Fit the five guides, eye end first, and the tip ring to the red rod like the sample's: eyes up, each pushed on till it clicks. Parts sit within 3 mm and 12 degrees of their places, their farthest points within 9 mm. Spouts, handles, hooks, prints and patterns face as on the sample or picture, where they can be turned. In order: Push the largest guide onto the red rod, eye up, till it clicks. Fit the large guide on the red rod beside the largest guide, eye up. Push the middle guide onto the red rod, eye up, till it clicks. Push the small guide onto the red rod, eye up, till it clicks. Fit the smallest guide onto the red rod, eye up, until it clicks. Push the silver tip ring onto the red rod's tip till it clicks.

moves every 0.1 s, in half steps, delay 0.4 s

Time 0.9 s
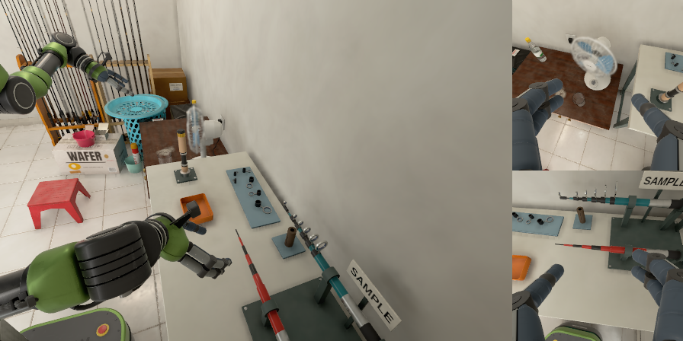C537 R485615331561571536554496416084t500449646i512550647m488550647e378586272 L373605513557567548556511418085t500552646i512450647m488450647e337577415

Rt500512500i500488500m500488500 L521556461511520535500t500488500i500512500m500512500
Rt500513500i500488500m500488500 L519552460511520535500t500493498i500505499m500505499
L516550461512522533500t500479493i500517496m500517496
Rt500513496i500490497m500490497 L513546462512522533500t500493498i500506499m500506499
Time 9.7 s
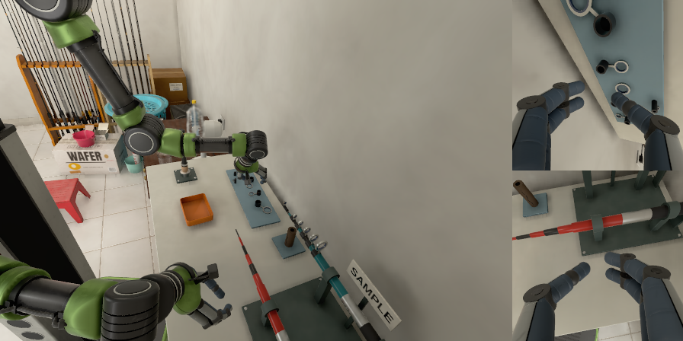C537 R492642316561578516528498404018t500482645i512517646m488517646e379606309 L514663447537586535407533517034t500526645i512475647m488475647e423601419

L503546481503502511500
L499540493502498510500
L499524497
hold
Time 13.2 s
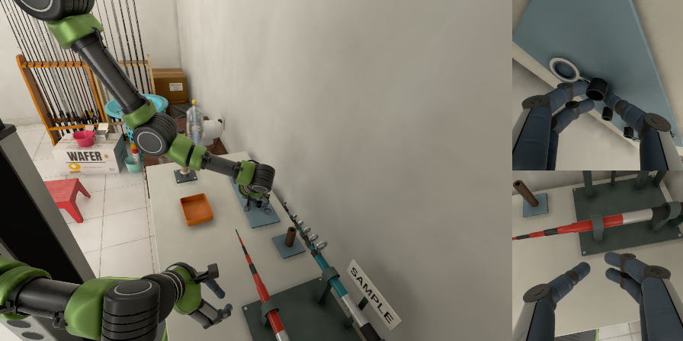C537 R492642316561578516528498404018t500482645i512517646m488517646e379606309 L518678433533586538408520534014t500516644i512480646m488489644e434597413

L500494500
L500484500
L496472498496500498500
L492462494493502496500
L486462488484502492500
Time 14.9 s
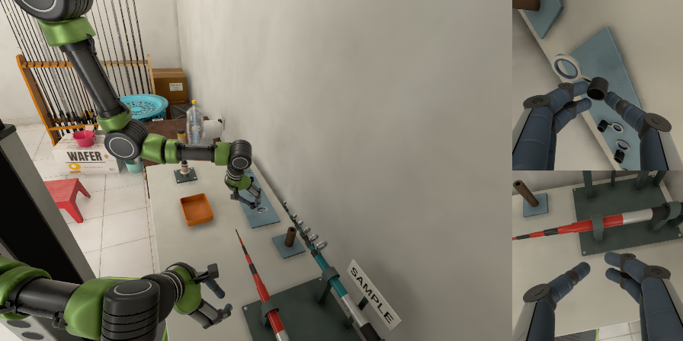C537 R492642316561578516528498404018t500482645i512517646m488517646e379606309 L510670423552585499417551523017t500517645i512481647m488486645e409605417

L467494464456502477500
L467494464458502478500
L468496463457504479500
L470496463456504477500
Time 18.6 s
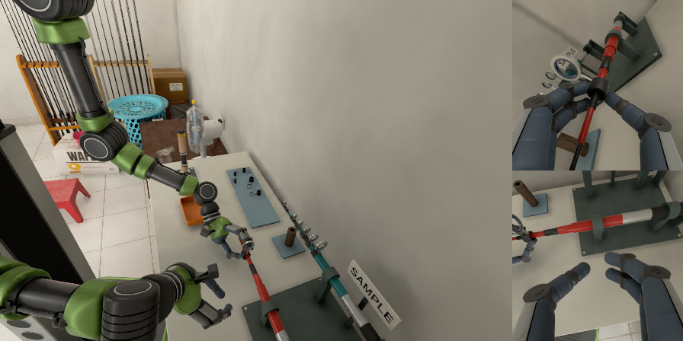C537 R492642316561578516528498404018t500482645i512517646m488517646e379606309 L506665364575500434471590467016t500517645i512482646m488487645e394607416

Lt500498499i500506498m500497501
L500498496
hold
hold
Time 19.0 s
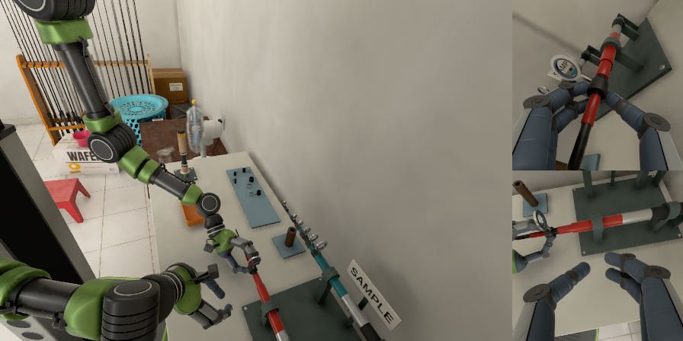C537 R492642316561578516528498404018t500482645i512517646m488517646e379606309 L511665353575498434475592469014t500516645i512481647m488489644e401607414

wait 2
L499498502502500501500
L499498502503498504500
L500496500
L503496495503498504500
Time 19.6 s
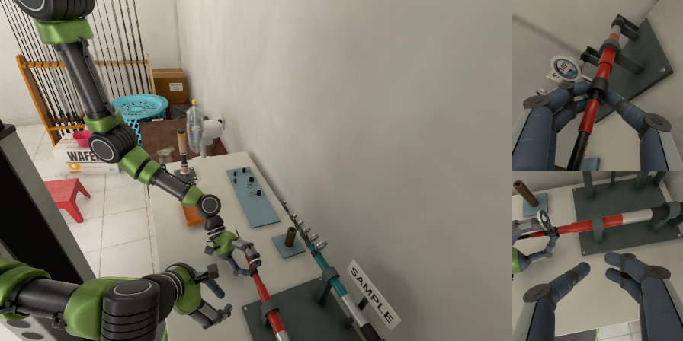C537 R492642316561578516528498404018t500482645i512517646m488517646e379606309 L511665352575498434475592469017t500518645i512482646m488486645e402606414

L503498490
L505498487
L502500488
L502498492
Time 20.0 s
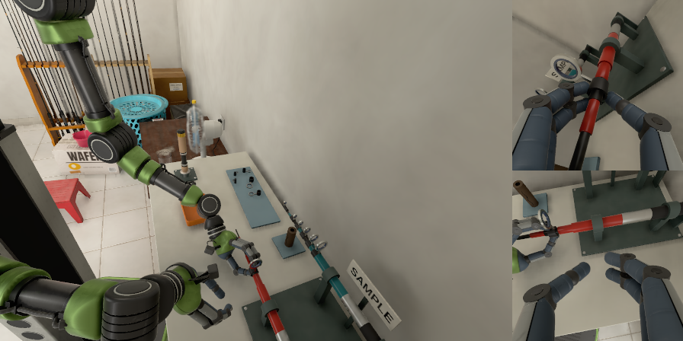C537 R492642316561578516528498404018t500482645i512517646m488517646e379606309 L511665352575499434474592470017t500518645i512482646m488486645e401607414

L500498496
hold
hold
hold
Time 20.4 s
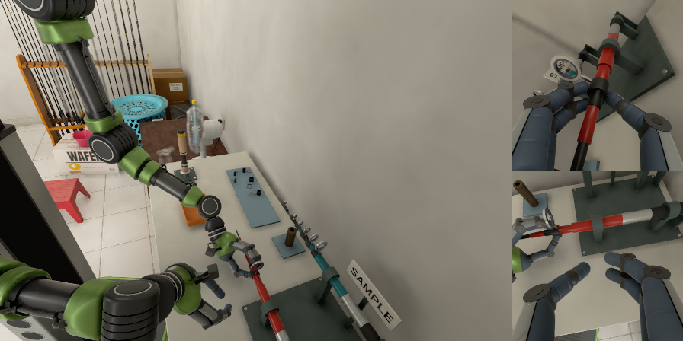C537 R492642316561578516528498404018t500482645i512517646m488517646e379606309 L512665350575500434474592470017t500518645i512482646m488486645e402606413

L501500494
L505500487499500502500
L510498473
L513498466499502502500
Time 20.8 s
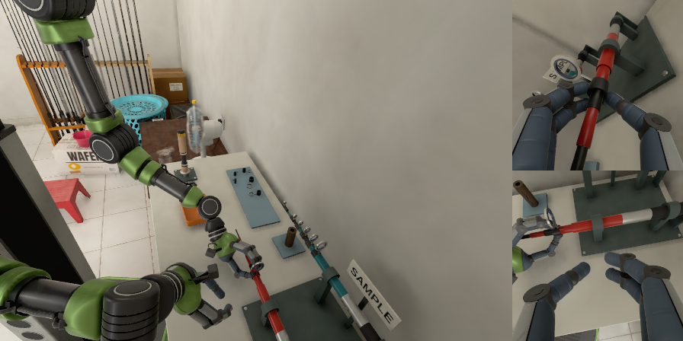C537 R492642316561578516528498404018t500482645i512517646m488517646e379606309 L512665349575501434474592470017t500518645i512482646m488486645e403606413

L514498460499502502500
L516498461
L513498466
L511498472
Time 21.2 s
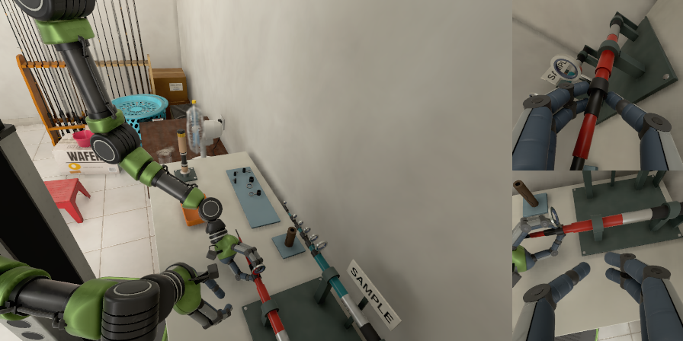C537 R492642316561578516528498404018t500482645i512517646m488517646e379606309 L513665347575501434473592470017t500518645i512482646m488486645e404606412

L511498467t500496499m500501500
L513498464t500495499i500506499m500502500
L508498477t500494498i500507499
L495498502t500493498i500509498m500503499
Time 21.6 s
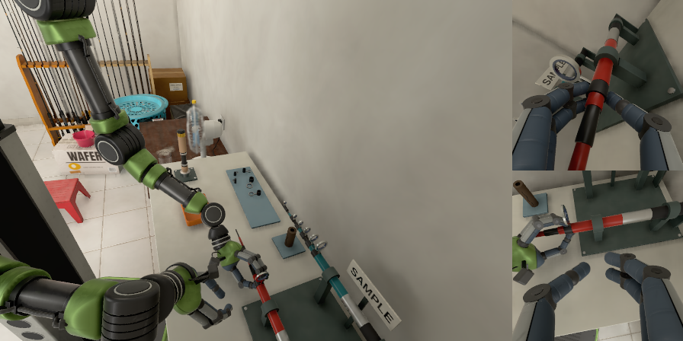C537 R492642316561578516528498404018t500482645i512517646m488517646e379606309 L516665342575501434472591470016t500517645i512482646m488486645e408605410

L485496524m500503499
L481496535t500493498i500510497
L480498533t500491497i500510497m500503499
Li500510497
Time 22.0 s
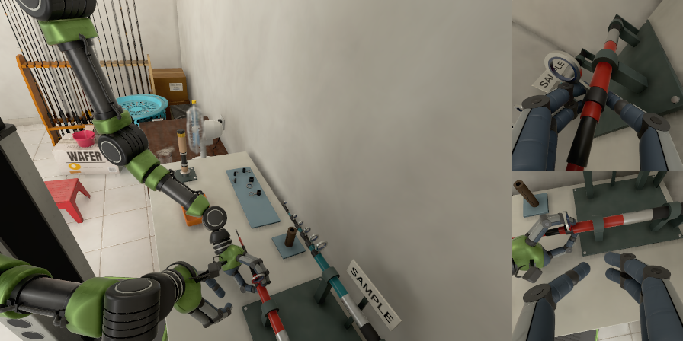C537 R492642316561578516528498404018t500482645i512517646m488517646e379606309 L517665339575501434472591469014t500515644i512481646m488487645e411605408

Lt500494498
Lt500493498
Lm500501500
Lt500495498i500506498
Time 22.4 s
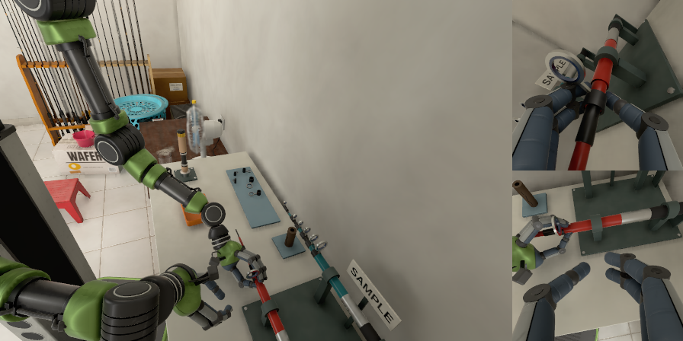C537 R492642315561578516528498404018t500482645i512517646m488517646e379606309 L515665343575501434472591470010t500514644i512484646m488490644e408605410

L495498504t500497499i500505499m500499501
Lt500498500i500504499m500498501
R499498506501500498500 Lt500499500i500503499m500497501
R503500515502498496500 Lt500499500i500502499m500497501
R509502534504494493500 Lm500497501
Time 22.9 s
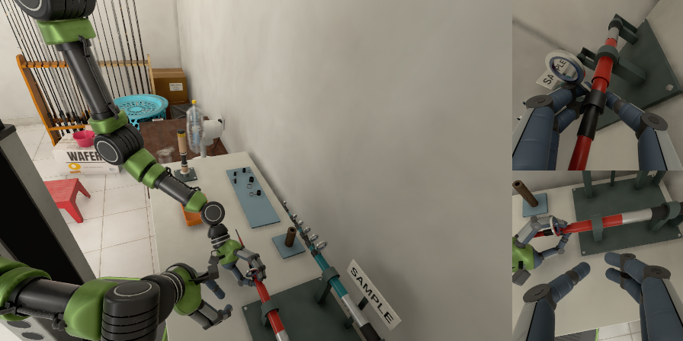C537 R492642315561578516528498404018t500482645i512517646m488517646e379606309 L515665343575501434472591470009t500514645i512484646m488490644e407606411

R518506555506492489500 Lt500499500
R525508572507488486500 Lt500500499i500501500m500498501
R528508583508488484500
R531510582508488484500
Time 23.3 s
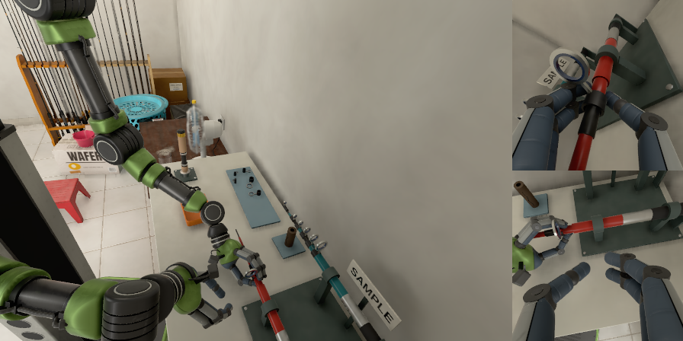C537 R492642316561577516528498404018t500482645i512517646m488517646e379606309 L515665343575501434472591470012t500515646i512484646m488488646e407606411

R530512575507488486500 Lm500499500
R528514558506490489500 Lt500498499i500503499m500501499
R522512539504494493500 Lt500497499
R514510521
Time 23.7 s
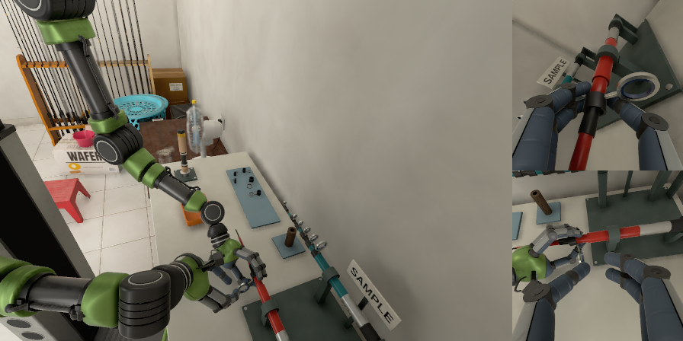C537 R496643326565573522533499406018t500482645i512517646m488517646e380606307 L515665344575501434472591470014t500515645i512484647m488486647e407606411

hold
Li500503499m500501500
hold
hold
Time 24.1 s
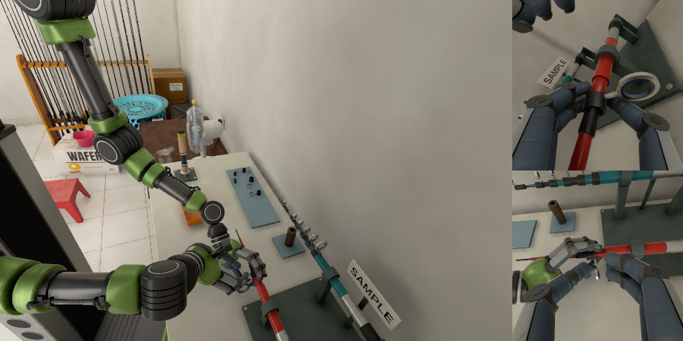C537 R501645337568568528538500407018t500482645i512517646m488517646e383607306 L515665344575501434472591470013t500515645i512484647m488486646e407606411

L497498501498500504500
L497498501496500507500t500498500
L497498501493500517500
L497498501491500522500
L497498501488500527500
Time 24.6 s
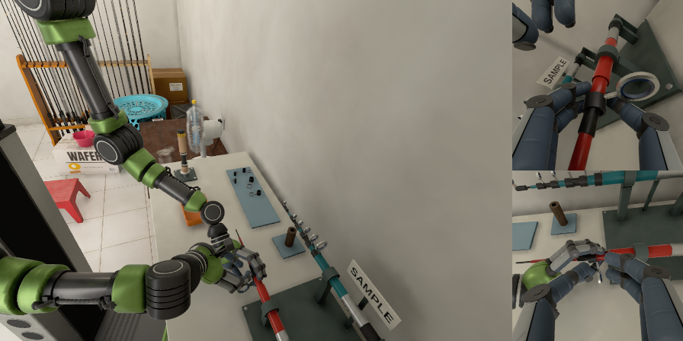C537 R502646338569567528538500408018t500482645i512517646m488517646e384607306 L515665344575501434472591470012t500515645i512484647m488487646e407606411

L497498501486500531500
L497496501487500534500
L497496501487500534500
L498496499487500534500m500499500
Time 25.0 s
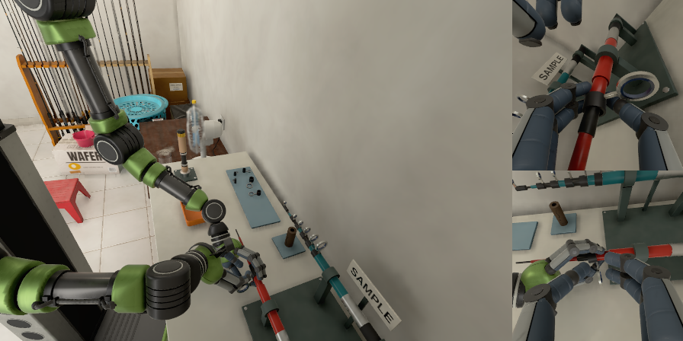C537 R502646338569567528538500408018t500482645i512517646m488517646e384607306 L515665344575505434464587467012t500515645i512484647m488487646e407606411

R497498501501500498500 L498498499485500533500t500499500i500502500
R494502499501500494500 L498496499485500533500
R488508496504500488500 L497496501485500533500i500501500
R479518493509500480500 L497496501485500533500
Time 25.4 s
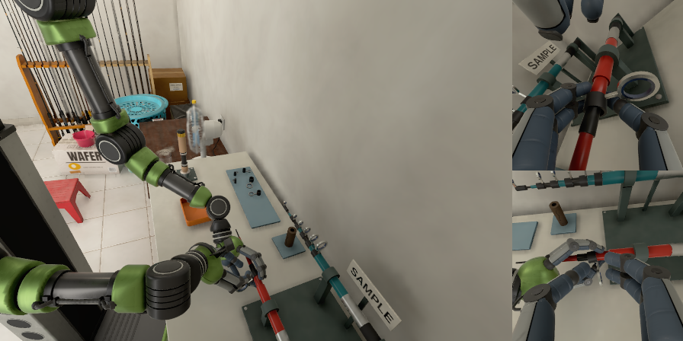C537 R502646338569567528538500408018t500482645i512517646m488517646e384607306 L515665344573514433449577461012t500515645i512484646m488487646e408605411

R472526489513500471500 L498496499487502534500
R465532486516500461500 L498496499487502534500
R461536484518500457500 L498496499487500534500
R459536483519500456500 L497496501485500533500m500499501
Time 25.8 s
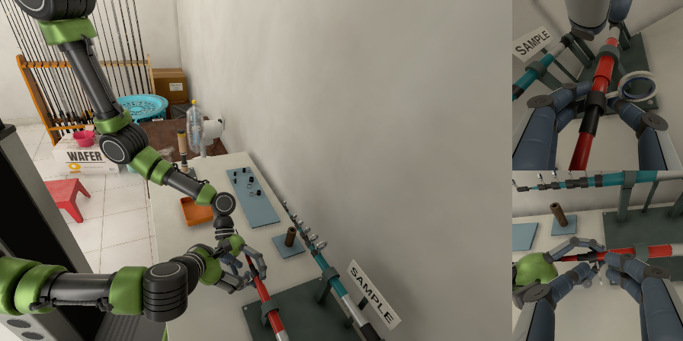C537 R502646337571564529538500408018t500482645i512517646m488517646e383607306 L514665344570522432437563455013t500515646i512484647m488486646e411605411

R463536485518500457500 L497496501485500533500
R474532489514502465500 L497496501485500533500
R489526494511502472500 L498496499486500531500
R502518501 L500496500489500526500
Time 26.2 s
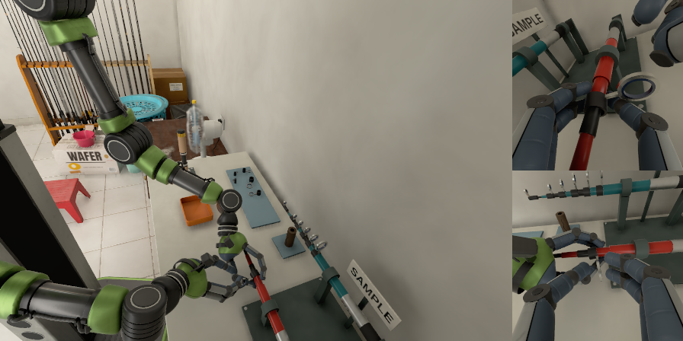C537 R497651335582546535539500408018t500482645i512517646m488517646e375606307 L514665343565529430426546451013t500515646i512484647m488486646e415604410

R507510504503500490500 L500498500492500519500
R507504504
L497498501
L497498501499500502500
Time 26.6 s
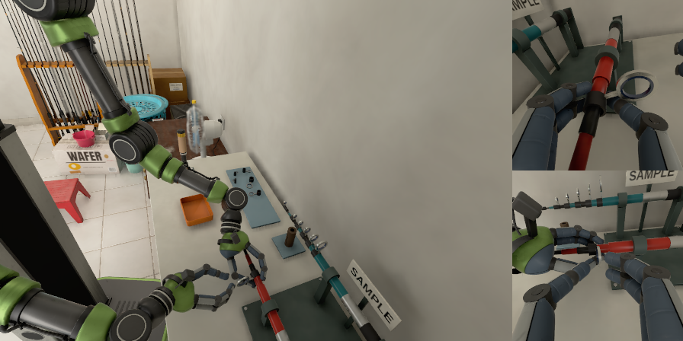C537 R493656334589527537538500408018t500482645i512517646m488517646e372605309 L514665343559535427420528448014t500515646i512484647m488485647e419603410

hold
hold
R501500503
R505500503
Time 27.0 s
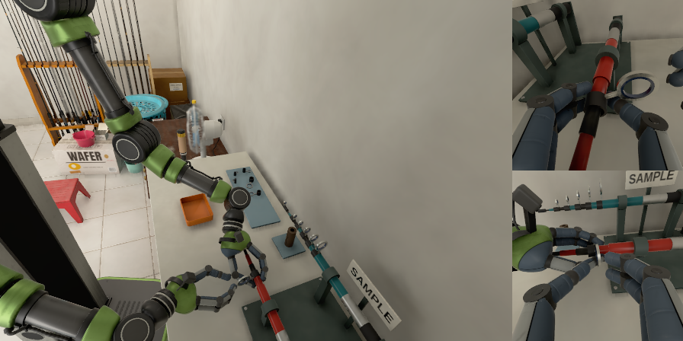C537 R495657334590524537538500408018t500482645i512517646m488517646e374606308 L514665343557537427418522447014t500516646i512484647m488485647e421602410

R512502507
R519504508
R524506510
R524506510t500503500i500496500m500496500
R520504509t500504500
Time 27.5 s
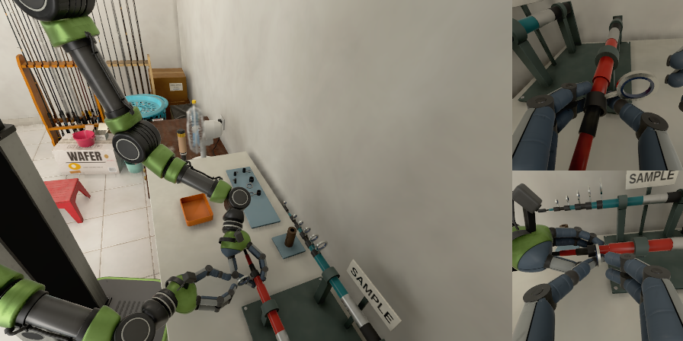C537 R495657334590524537538500408018t500482645i512517646m488517646e375606308 L514665343557537427418522447014t500516646i512484647m488485647e421602410

R514502507i500495500m500495500
R509500505t500504500i500495500m500495500
Rt500504500i500495500m500495500
Rt500504500i500495500m500495500
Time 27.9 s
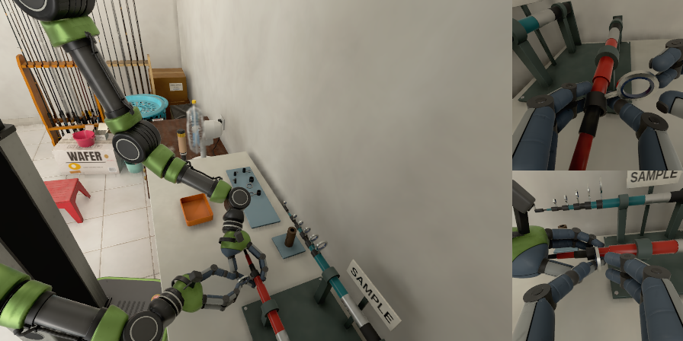C537 R498658336590524537538500408017t500482645i512517646m488517646e378606307 L514665343557537427418522447014t500516646i512484647m488485647e421602410

Rt500504500i500495500m500495500
Rt500504500i500495500m500495500
Rt500501500i500499500m500499500
Rt500503498i500498498m500497498
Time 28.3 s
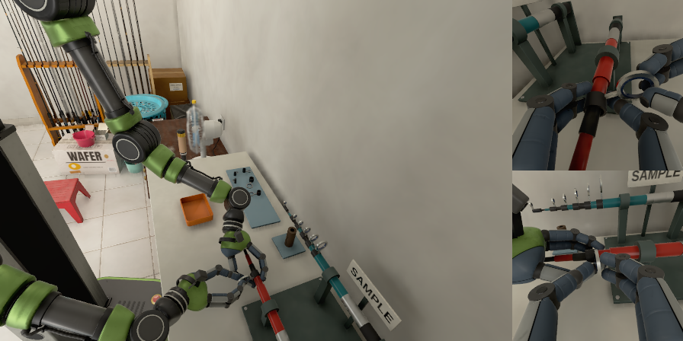C537 R501658337590524537538500408007t500487645i512511647m488511647e380607307 L514665343557537426418522447014t500516646i512484647m488485647e421602410

Rt500506496i500496497m500495497
Rt500508496i500494497m500494497
hold
hold
